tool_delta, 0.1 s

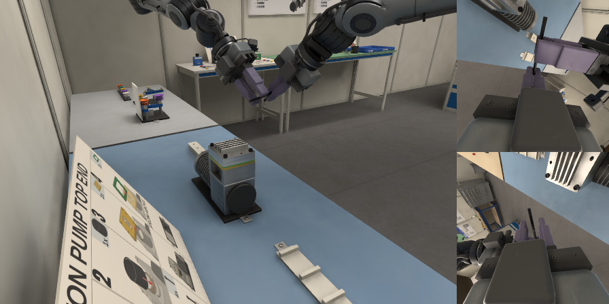R 65 165 681, 53 71 -46, -53 71 47, 25. L 103 172 721, -53 71 47, -53 -71 47, 4. Base. Camera 434, -1 42 91, 100 3 0

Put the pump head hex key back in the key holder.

R500500500500500500475 L500500500500500500496 B500500500
